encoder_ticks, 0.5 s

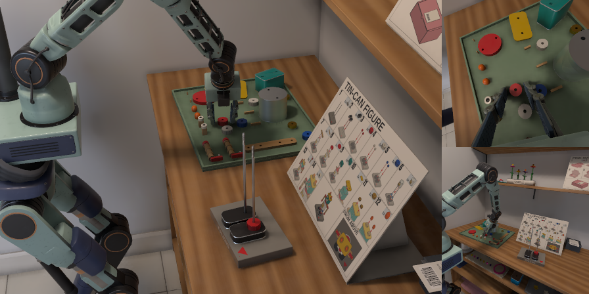R joints 24 43 27 111 18 29 -103, 500 105 35, 5 45 -89, 99 -12 0, 45. Torso joints 345. Base. Camera 222 -1551 1012, 14 83 -54, 98 -18 -4
2327,2540,2357,3313,2253,2377,874,45,345,0,0,2048

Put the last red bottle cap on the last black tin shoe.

2327,2540,2357,3313,2253,2377,873,2,345,0,0,2048
